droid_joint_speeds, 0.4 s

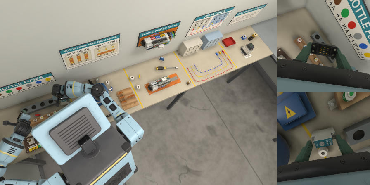R joints 102 8 -99 56 -91 78 -101, 593 -58 69, 1 0 -100, 49 87 0, 67. L joints 105 52 -84 117 -132 73 98, 578 223 254, 72 -4 -69, 32 -87 38, 63. Torso joints 466. Base. Camera -88 -4 1560, 21 -36 -91, -65 -74 14

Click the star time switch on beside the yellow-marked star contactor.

[-0.03, -0.01, -0.01, -0.02, -0.01, -0.02, -0.01, 0.39, 0.00, 0.00, 0.00, 0.00, 0.00, 0.00, 0.00, 0.51, 0.000, 0.000, 0.000, 0.000]
